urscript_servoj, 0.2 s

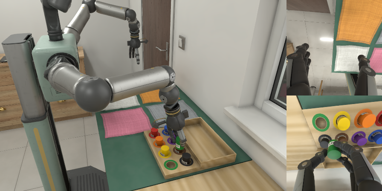R joints 125 75 -127 109 -72 0 32, 511 -446 117, 24 1 -97, 0 100 1, 32, tips 0 -26 145, 23 8 146, 0 24 147, -23 10 147. L joints -37 136 36 102 -71 32 -134, 520 355 227, 0 0 -100, 0 -100 0, 126, tips 0 76 145, 23 -74 147, 0 -74 147, -23 -74 147. Torso joints 677. Base. Camera 173 -1131 721, 23 86 -46, 96 -27 -2
servoj([2.1792, 1.3016, -2.2129, 1.8971, -1.2612, 0.0020, 0.5657]) # right
rq_move(190) # right
set_thumb([0.000, -0.026, 0.145]) # right
set_index([0.023, 0.008, 0.146]) # right
set_middle([0.000, 0.024, 0.147]) # right
set_ring([-0.023, 0.010, 0.147]) # right
servoj([-0.6389, 2.3756, 0.6222, 1.7798, -1.2354, 0.5623, -2.3427]) # left
rq_move(0) # left
set_thumb([0.000, 0.076, 0.145]) # left
set_index([0.023, -0.074, 0.147]) # left
set_middle([0.000, -0.074, 0.147]) # left
set_ring([-0.023, -0.074, 0.147]) # left
set_torso([0.677])
set_base([0.000, 0.000, 0.0000])

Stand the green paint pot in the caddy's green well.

servoj([2.2175, 1.4356, -2.2014, 1.9439, -1.3368, -0.0297, 0.4886]) # right
rq_move(220) # right
set_thumb([0.000, -0.016, 0.143]) # right
set_index([0.023, 0.005, 0.145]) # right
set_middle([0.000, 0.019, 0.145]) # right
set_ring([-0.023, 0.004, 0.145]) # right
servoj([-0.6395, 2.3767, 0.6221, 1.7786, -1.2354, 0.5623, -2.3432]) # left
set_base([0.000, 0.000, 0.0003])
